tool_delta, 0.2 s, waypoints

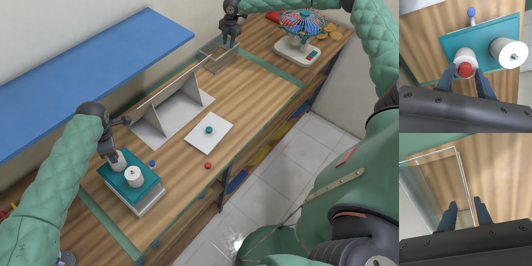R 149 866 1162, 0 100 0, 71 0 -70, 34. L -298 778 446, 0 100 0, 35 0 -94, 40. Base. Camera 1021, 0 82 57, 100 0 0

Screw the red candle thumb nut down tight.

R500500500 L500500500500500446500 B500500500
